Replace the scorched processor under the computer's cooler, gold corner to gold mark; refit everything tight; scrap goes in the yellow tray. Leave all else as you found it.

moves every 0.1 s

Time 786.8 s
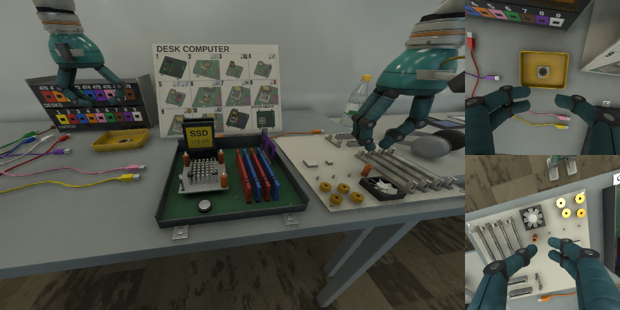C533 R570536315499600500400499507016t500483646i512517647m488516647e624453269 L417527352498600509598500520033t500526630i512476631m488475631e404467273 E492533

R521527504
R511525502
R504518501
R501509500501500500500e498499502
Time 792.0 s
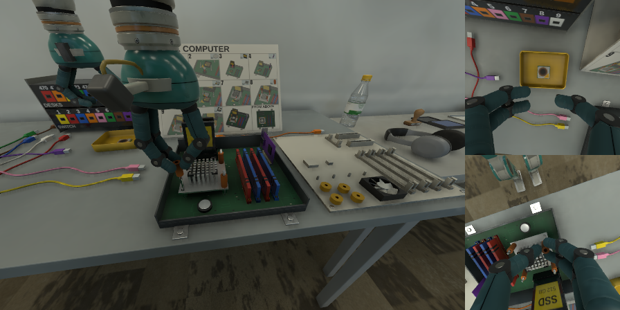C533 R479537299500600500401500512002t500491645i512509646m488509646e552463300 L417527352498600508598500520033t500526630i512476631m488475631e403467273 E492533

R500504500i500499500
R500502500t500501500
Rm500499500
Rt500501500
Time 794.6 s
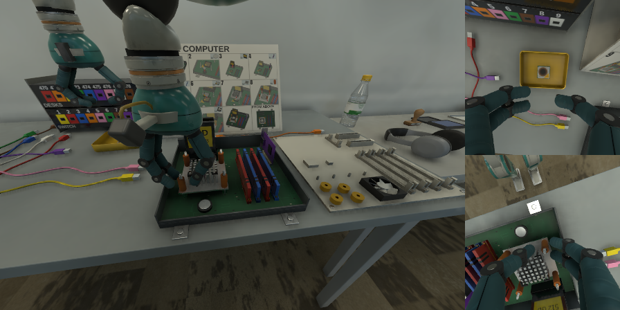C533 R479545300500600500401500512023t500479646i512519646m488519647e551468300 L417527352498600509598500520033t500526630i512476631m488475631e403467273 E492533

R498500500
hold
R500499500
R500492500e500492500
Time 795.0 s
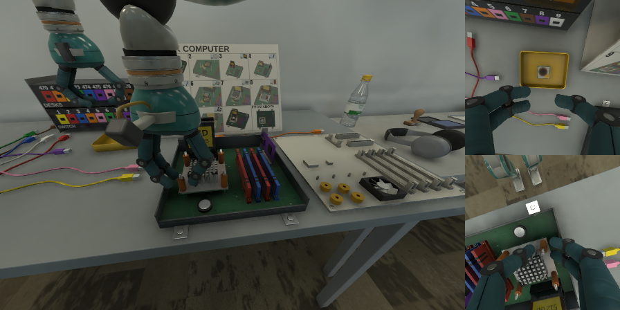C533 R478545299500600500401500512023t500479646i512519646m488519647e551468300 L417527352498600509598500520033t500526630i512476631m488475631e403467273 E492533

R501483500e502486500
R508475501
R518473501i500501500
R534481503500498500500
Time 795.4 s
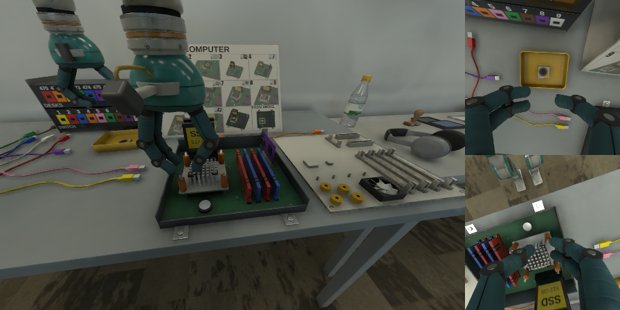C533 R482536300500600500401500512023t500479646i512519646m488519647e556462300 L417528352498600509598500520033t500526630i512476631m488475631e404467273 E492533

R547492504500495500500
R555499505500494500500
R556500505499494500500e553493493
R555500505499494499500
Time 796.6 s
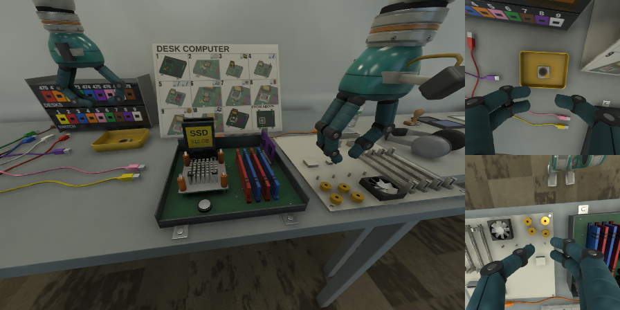C533 R551536305500600499401499488024t500479646i512520647m488520647e616454278 L417527352498600508598500520033t500526630i512476631m488475631e403467274 E492533

R522532503
R510531501
R503522500
R500510500500500500500
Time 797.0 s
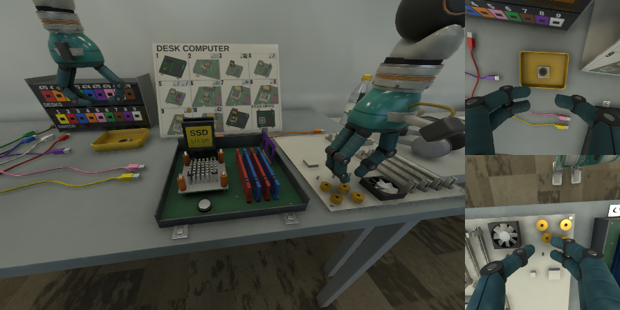C533 R557548306500600500401500487024t500479646i512520647m488520647e619459276 L417527352498600509598500520033t500526630i512476631m488475631e403467273 E492533

hold
hold
hold
R499499500500517500500
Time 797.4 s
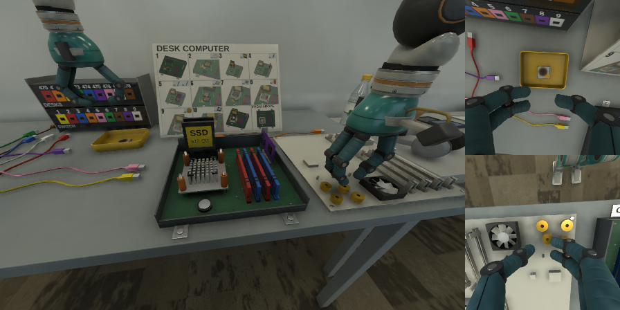C533 R557549306500600500401500490024t500479646i512520647m488520647e618459276 L417527352498600509598500520033t500526630i512476631m488475631e403467273 E492533

R498497499500535500500
R498497498500545500500e500498500
R499497497500548501500
R498498497500550501500
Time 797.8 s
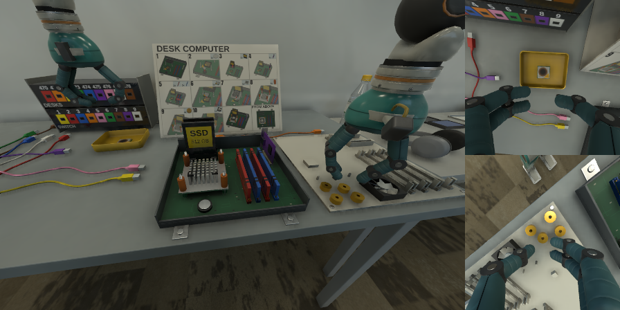C533 R556548305500600500411500545024t500479646i512520647m488520647e619459276 L417527352498600509598500520033t500526630i512476631m488475631e403467273 E492533

R498499497500550500500
R498500497500550500500e499500501
R498501497501550501500
R498501498501550501500
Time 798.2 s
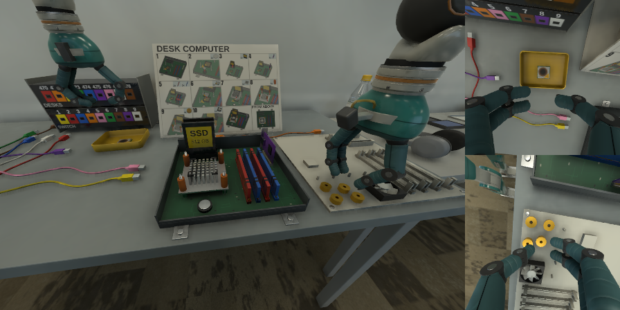C533 R555548304500600500474500597024t500479646i512520647m488520647e619460276 L417527352498600509598500520033t500526630i512476631m488475631e404467273 E492533

R499503497500549500500
R498503498500546500500
R498503498500539501500e499501501
R499501499500524501500
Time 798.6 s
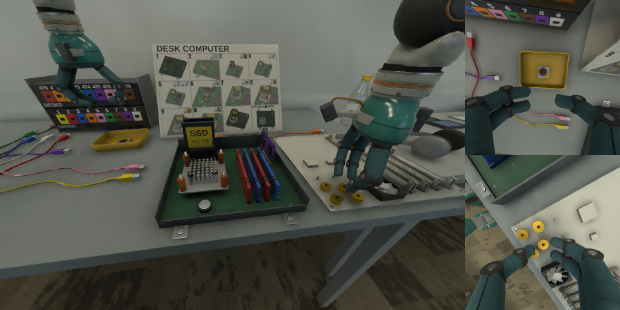C533 R555549303500600500535500594024t500479646i512520647m488520647e619462276 L417527352498600508598500520033t500526630i512476631m488475631e403467273 E492533

R500500499500509500500
hold
hold
R500503500500507500500
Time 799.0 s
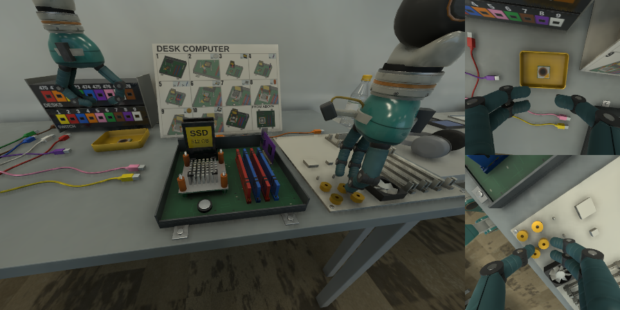C533 R555549303500600500539500592024t500479646i512520647m488520647e618462276 L417527352498600509598500520033t500526630i512476631m488475631e403467273 E492533

R500505500500514500500
R500506501500515500500
R500506501500513500500
R500508500500508500500
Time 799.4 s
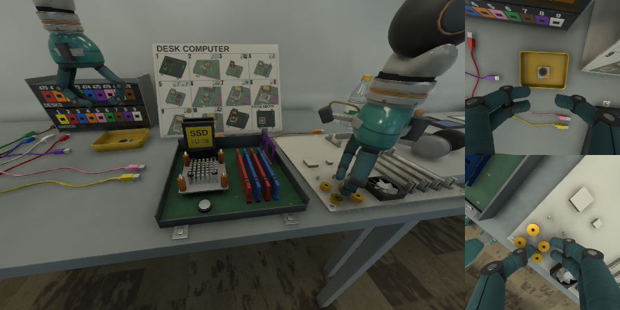C533 R555552303500600500557500582024t500479646i512520647m488520647e618463277 L417527352498600509598500520033t500526630i512476631m488475631e403467273 E492533

R500510500t500505500i500496500m500496500
R500508500t500506500i500495500m500495500
Rt500506500i500495500m500495500
Rt500506500i500495500m500495500
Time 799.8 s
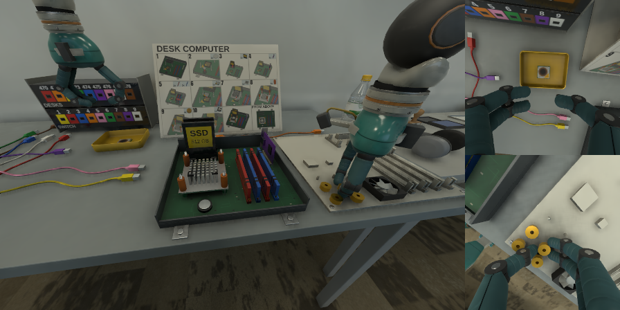C533 R555554303500600500558500582014t500485646i512516647m488515647e618465277 L417527352498600509598500520033t500526630i512476631m488475631e403467273 E492533

Rt500506500i500495500m500495500
Rt500501500i500495500m500499500
Rt500505498i500498499m500496499
Rt500511495i500493497m500491496
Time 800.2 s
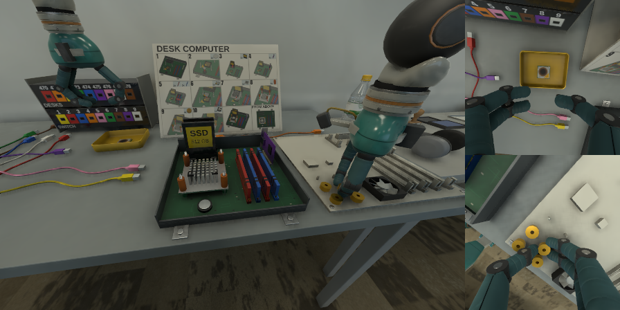C533 R555554303500600500558500582011t500486646i512513647m488514647e618465277 L417527352498600509598500520033t500526630i512476631m488475631e403467273 E492533

Rt500517492i500489495m500487494
R501499500t500518491i500488494m500486494
R500493500t500517492i500488495
R500486500
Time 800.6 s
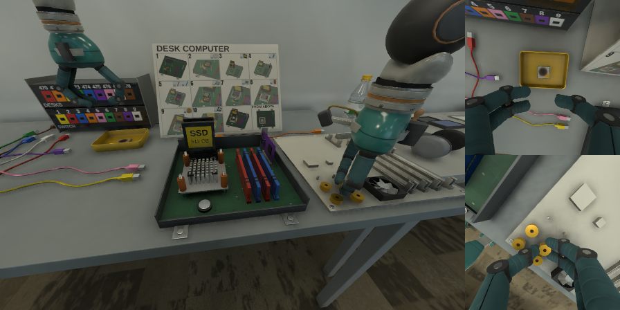C533 R555552303500600500558500582008t500488645i512512646m488513646e618465277 L417527352498600509598500520033t500526630i512476631m488475631e403467273 E492533

R500477500
R499470500
R495466501
R489466502500498500500
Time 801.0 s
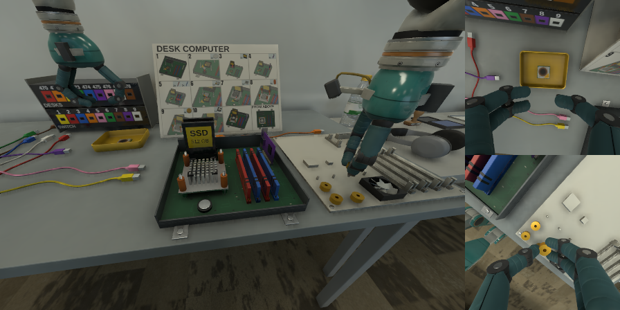C533 R553539303500600500558500582008t500488645i512512646m488513646e619459275 L417527352498600509598500520033t500526630i512476631m488475631e403467273 E492533

R484476503500488500500e491489507
R479487504500475500500e486494513
R471495506500464500500
R463499507499457499500
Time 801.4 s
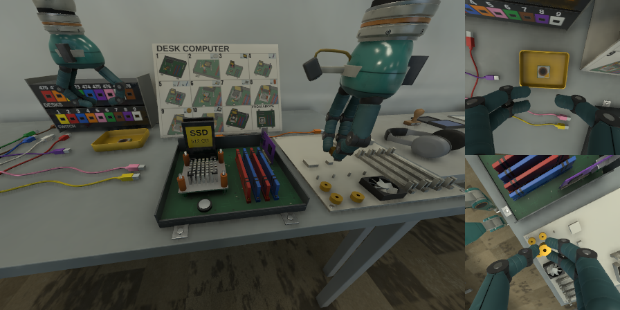C533 R543534305500600500520500598008t500488645i512512646m488513646e613456281 L417527352498600508598500520033t500526630i512476631m488475631e403467274 E492533

R456498509500452500500
R453499509500450500500
R452500509500450500500e457505524
R452500509500450500500e455503521
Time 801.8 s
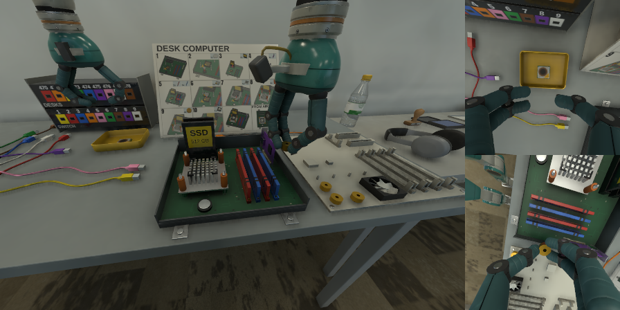C533 R525534309500600500457500590008t500488645i512512646m488513646e596460292 L417527352498600509598500520033t500526630i512476631m488475631e403467273 E492533

R452500509500450500500
R452500509500450500500
R452500509500449500500
R453500509501449500500
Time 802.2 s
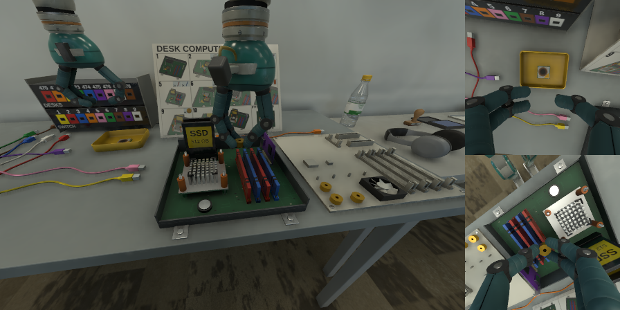C533 R502534313500600499404500528008t500488645i512512646m488513646e577462299 L417527352498600508598500520033t500526630i512476631m488475631e403467273 E492533

R453500509501450500500e453502506
R456500509500452500500e455501503
R465500507500453500500e464503500
R473501505500454500500e473504499
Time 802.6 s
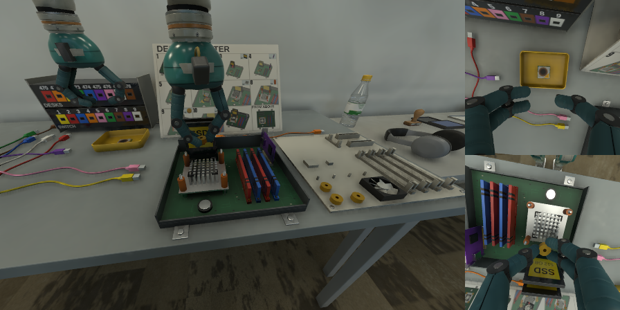C533 R485534317500600499409500459008t500488645i512512646m488513646e558464300 L417527352498600509598500520033t500526630i512476631m488475631e404467273 E492533

R477504504501468500500e476504498
R478507504501484500500
R483508504501494500500
R490511502500498500500
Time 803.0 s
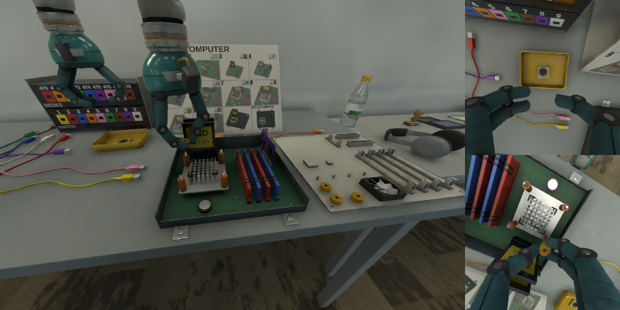C533 R477537318501600500421500439008t500488645i512512646m488513646e548466299 L417527352498600509598500520033t500526630i512476631m488475631e404467273 E492533

R496509501
hold
hold
hold
R500503500
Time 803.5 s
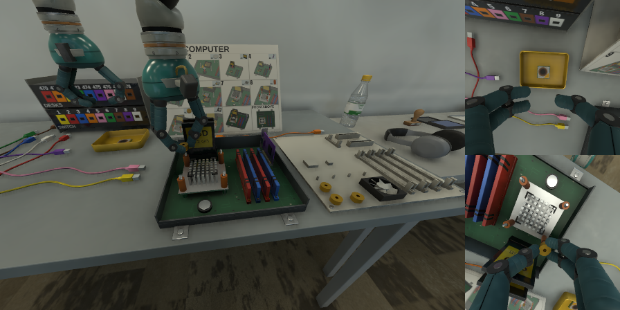C533 R476539319500600500421500439008t500488645i512512646m488513646e547468299 L417527352498600509598500520033t500526630i512476631m488475631e404467273 E492533

R501505500
R501507500
R500506500500504501500
R500504499500525501500
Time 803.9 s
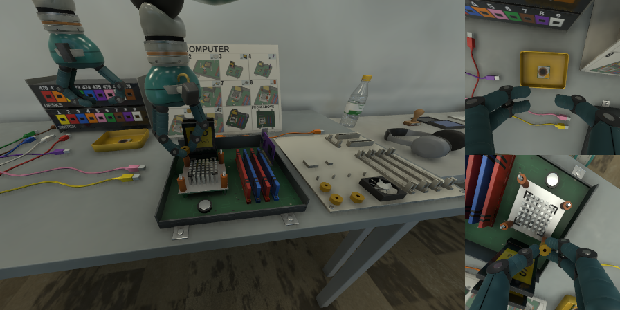C533 R476541319500600500420500440008t500488645i512512646m488513646e547469299 L417527352498600509598500520033t500526630i512476631m488475631e404467273 E492533

R500501498500547500500e500499500
R499500498500558500500
R499500498500560500500
R499500499500561501500e500499500
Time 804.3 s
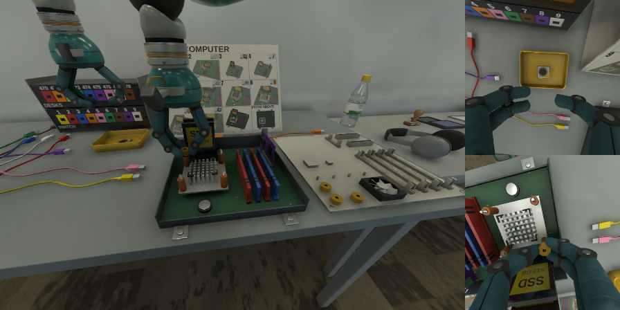C533 R476542318500600500401500514008t500488645i512512646m488513646e547470299 L417527352498600509598500520033t500526630i512476631m488475631e404467273 E492533

R499500499500557501500
R499500499500536500500
R499500500500513500500
hold
